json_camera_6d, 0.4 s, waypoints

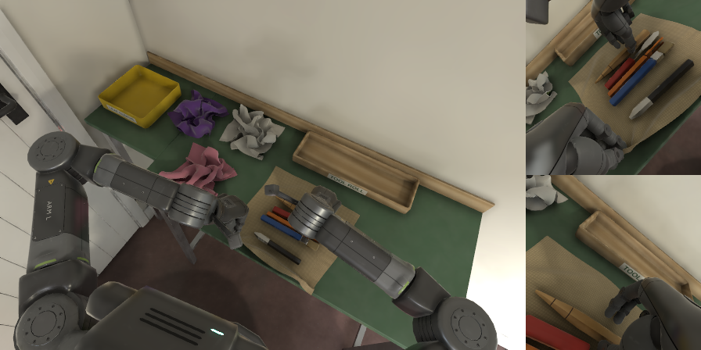R 132 101 821, -3 52 85, 54 -71 46, 28, tips 15 26 124, 24 69 125, 6 68 125, -10 40 66, -21 39 60. L -78 141 775, -13 65 75, -67 50 -55, 0, tips 17 -48 123, 25 -54 127, 5 -41 121, -10 -43 56, -22 -42 51. Base. Camera 775, 4 -52 -85
{"right": {"position": [0.132, 0.101, 0.821], "rotation": [-0.841, -0.475, 0.259, 0.540, -0.707, 0.457], "gripper": 0.028, "thumb": [0.015, 0.026, 0.124], "index": [0.024, 0.069, 0.125], "middle": [0.006, 0.068, 0.125], "ring": [-0.010, 0.040, 0.066], "little": [-0.021, 0.039, 0.060]}, "left": {"position": [-0.078, 0.141, 0.775], "rotation": [0.731, 0.571, -0.374, -0.671, 0.499, -0.549], "gripper": 0.000, "thumb": [0.017, -0.048, 0.123], "index": [0.025, -0.054, 0.127], "middle": [0.005, -0.041, 0.121], "ring": [-0.010, -0.043, 0.056], "little": [-0.022, -0.042, 0.051]}, "base": [0.000, 0.000, 0.000]}

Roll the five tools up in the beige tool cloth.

{"right": {"position": [0.131, 0.107, 0.830], "rotation": [-0.841, -0.475, 0.259, 0.540, -0.707, 0.457], "gripper": 0.028, "thumb": [0.015, 0.025, 0.124], "index": [0.024, 0.068, 0.125], "middle": [0.006, 0.069, 0.125], "ring": [-0.010, 0.040, 0.067], "little": [-0.021, 0.039, 0.059]}, "left": {"position": [-0.078, 0.141, 0.775], "rotation": [0.731, 0.571, -0.373, -0.670, 0.499, -0.549], "gripper": 0.000, "thumb": [0.017, -0.064, 0.116], "index": [0.021, -0.039, 0.121], "middle": [0.005, -0.038, 0.120], "ring": [-0.010, -0.043, 0.056], "little": [-0.021, -0.042, 0.051]}, "base": [0.000, 0.000, 0.000]}
